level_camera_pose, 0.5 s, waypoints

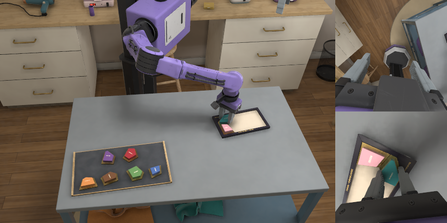R 255 1052 994, 0 100 0, -77 0 64, 34. L 524 738 1397, 0 100 0, -51 0 -86, 94. Base. Camera 1078, 0 71 70, 100 0 0
R564763498500600500423500564034 L631685599500600500449500414094 B500500500

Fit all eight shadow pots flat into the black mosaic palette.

R563756498500600500424500565049 L631684599500600500449500414094 B500500501
